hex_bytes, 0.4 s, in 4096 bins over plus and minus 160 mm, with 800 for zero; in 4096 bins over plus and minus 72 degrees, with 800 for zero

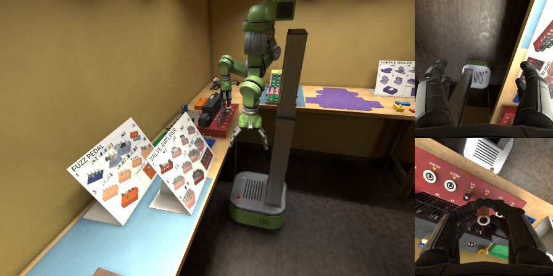R 97 539 1339, 0 100 -1, 16 -1 -99, 0, tips 19 -6 146, 18 7 146, -18 18 147, -18 -20 147. L 157 519 798, 0 100 0, -98 0 18, 126, tips 18 74 147, 18 -74 147, -18 -74 147, -18 74 147. Base. Camera 722, -2 51 86, 100 4 0

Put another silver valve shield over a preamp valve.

7F67FD8F4800800800FFF800800800800800800800800800800800800800800800800800800000800800800800800800800800800800800800800800800
